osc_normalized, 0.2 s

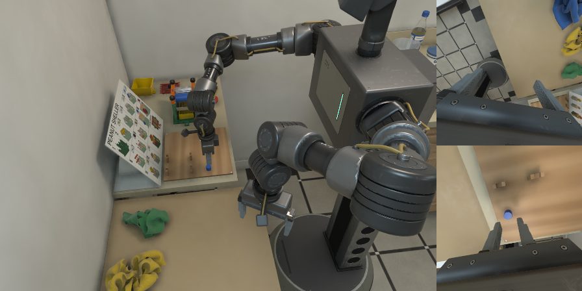R 527 -138 65, 1 1 -100, 0 -100 -1, 33. L 401 342 312, 0 0 -100, 84 -54 1, 110. Base. Camera 526 805 1059, -3 -71 -70, -99 10 -6

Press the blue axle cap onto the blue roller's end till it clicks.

[0.021, 0.018, -0.032, -0.017, 0.009, -0.008, 0.40, 0.000, 0.000, 0.000, 0.000, 0.000, 0.000, -1.00, 0.000, 0.000, 0.000]
